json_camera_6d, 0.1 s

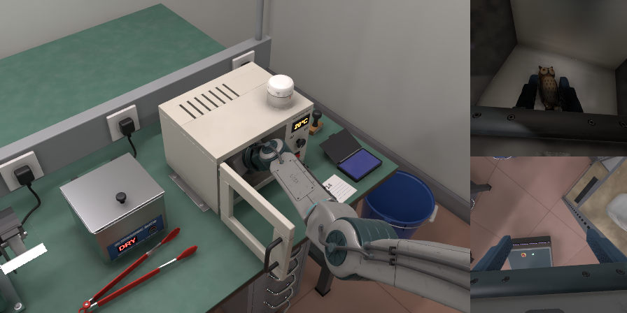R 898 -61 1010, -1 70 72, 100 7 -6, 110. L -44 -2 1192, -69 -2 73, 60 -58 55, 31. Camera 1652, 1 -70 -72
{"right": {"position": [0.898, -0.061, 1.010], "rotation": [0.097, -0.712, 0.695, 0.995, 0.075, -0.063], "gripper": 0.110}, "left": {"position": [-0.044, -0.002, 1.192], "rotation": [-0.412, -0.813, -0.412, 0.599, -0.582, 0.550], "gripper": 0.031}}

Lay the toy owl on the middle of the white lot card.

{"right": {"position": [0.898, -0.061, 1.010], "rotation": [0.098, -0.713, 0.695, 0.995, 0.075, -0.062], "gripper": 0.110}, "left": {"position": [-0.044, -0.002, 1.192], "rotation": [-0.411, -0.813, -0.413, 0.598, -0.582, 0.550], "gripper": 0.001}}
